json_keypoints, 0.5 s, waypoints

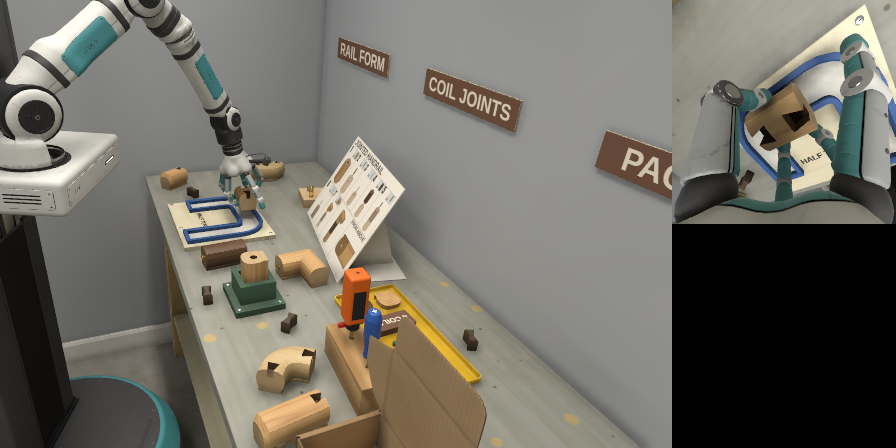R 450 415 861, 19 8 -98, -90 -38 -21, 56, tips 0 -37 146, 91 -30 144, 20 30 146, -21 29 146, -89 -29 145. Base. Camera 639 -1047 1520, 6 89 -45, 100 -3 7
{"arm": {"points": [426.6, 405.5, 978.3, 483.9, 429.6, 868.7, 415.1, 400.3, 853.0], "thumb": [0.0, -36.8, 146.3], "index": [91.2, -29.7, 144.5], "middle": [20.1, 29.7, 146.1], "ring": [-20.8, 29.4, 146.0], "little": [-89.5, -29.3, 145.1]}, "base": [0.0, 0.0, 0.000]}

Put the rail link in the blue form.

{"arm": {"points": [426.6, 405.6, 966.3, 477.5, 426.7, 855.2, 421.5, 403.2, 842.4], "thumb": [0.0, -18.6, 139.2], "index": [89.7, -28.9, 145.2], "middle": [17.2, 13.7, 141.2], "ring": [-16.3, 15.8, 141.0], "little": [-89.4, -29.1, 145.2]}, "base": [0.3, -0.1, 0.000]}
